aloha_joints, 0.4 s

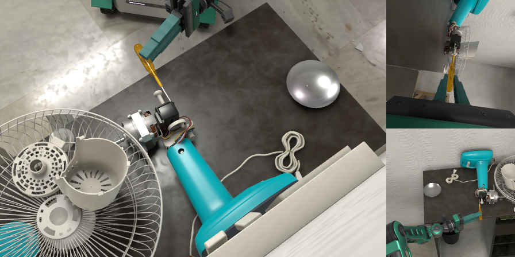R joints -65 66 -27 102 62 -3 -14, 943 182 51, 89 -46 -5, 4 -2 100, 17. Camera 1404 372 901, -34 -6 -94, -17 98 0
[-1.137, 1.149, -0.468, 1.776, 1.087, -0.045, -0.238, 0.13]

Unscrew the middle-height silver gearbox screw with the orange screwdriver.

[-1.097, 0.972, -0.439, 1.852, 0.903, -0.049, -0.261, 0.00]
